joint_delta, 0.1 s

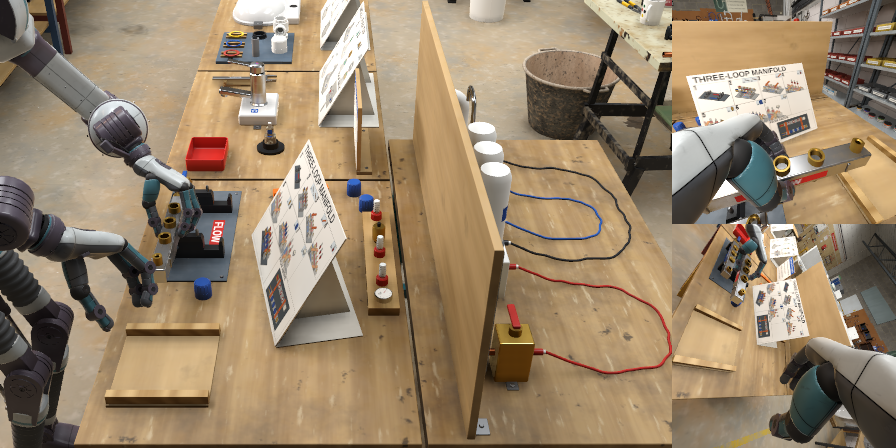R joints 65 110 -64 119 109 -33 -63, 489 -589 335, 37 -30 -88, 58 82 -4, 52, tips 21 22 153, 30 94 155, 6 94 155. L joints 38 29 -58 132 11 -80 80, 472 -103 155, 0 -48 -88, -100 1 -1, 30, tips 21 -35 153, 29 -85 154, 6 -86 154. Torso joints 544. Base. Camera 813 -1602 1185, 2 83 -56, 100 -2 1

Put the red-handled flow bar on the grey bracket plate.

R499500500501498500502500i500500499m500500500 L501501501502502498500485t506462485i500526491m501513495 B500500500
